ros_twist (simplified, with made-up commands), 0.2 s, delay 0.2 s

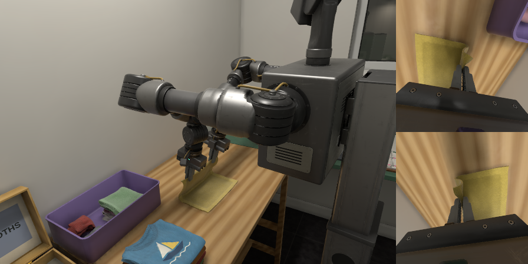R 468 -62 104, 23 6 -97, -97 -6 -23, 7. L 456 115 104, 24 -3 -97, 97 8 23, 4. Base. Camera -161 784 662, 59 -71 -37, -78 -63 -4

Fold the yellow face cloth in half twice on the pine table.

right_twist: {linear: {x: -0.079, y: -0.003, z: -0.056}, angular: {x: 0.01, y: -0.18, z: 0.00}}
right_gripper: {position: 0.006}
left_twist: {linear: {x: -0.079, y: -0.003, z: -0.055}, angular: {x: 0.00, y: -0.20, z: -0.01}}
left_gripper: {position: 0.005}
cmd_vel: {linear: {x: 0.000, y: 0.000}, angular: {z: 0.00}}
